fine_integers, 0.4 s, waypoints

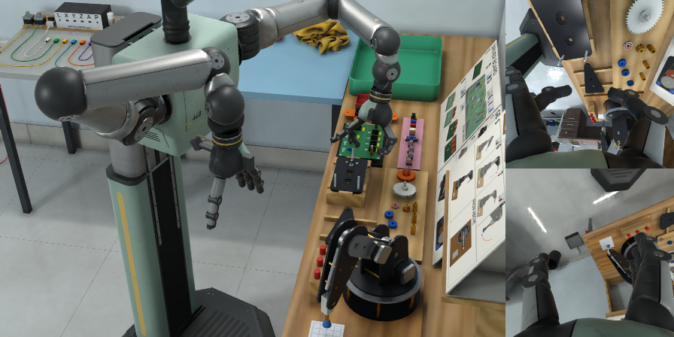R 400 -295 396, 1 -1 -100, 0 100 -1, 126, tips 0 -75 145, 23 74 147, 0 74 147, -23 74 147. L 429 325 172, -5 -29 -96, 100 4 -6, 50, tips 0 35 130, 23 -100 131, 0 -33 132, -23 -98 133. Camera 1134 -1301 1353, -46 68 -57, 84 54 -4
39958,-29505,39639,-2,31354,-93,12610,0,-7533,14508,2303,7366,14673,0,7365,14673,-2303,7365,14673,42864,32531,17224,20353,21369,-3662,5044,0,3503,13016,2303,-10046,13111,0,-3311,13169,-2303,-9786,13330

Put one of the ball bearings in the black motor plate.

39955,-29514,39657,-3,31353,-86,12610,0,-7528,14510,2303,7360,14675,0,7360,14675,-2303,7360,14675,45018,32723,17760,19221,23988,-2439,4983,0,3403,13101,2303,-10400,12753,0,-3320,13160,-2303,-10246,12864
